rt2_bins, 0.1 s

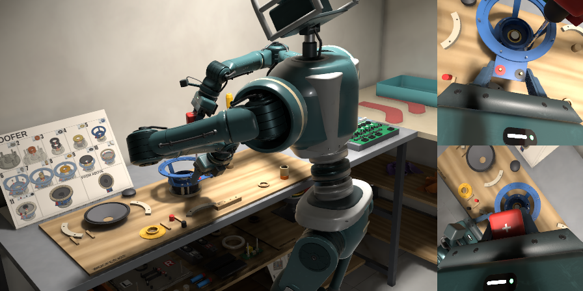R 452 -34 232, 35 34 -87, 70 -71 0, 42. L 387 13 93, 60 -22 -77, -34 -94 0, 63. Base. Camera -466 1262 776, 50 -79 -36, -86 -51 -6

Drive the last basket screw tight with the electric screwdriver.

0 128 128 125 128 128 128 181 128 128 128 128 128 128 131 128 128 128
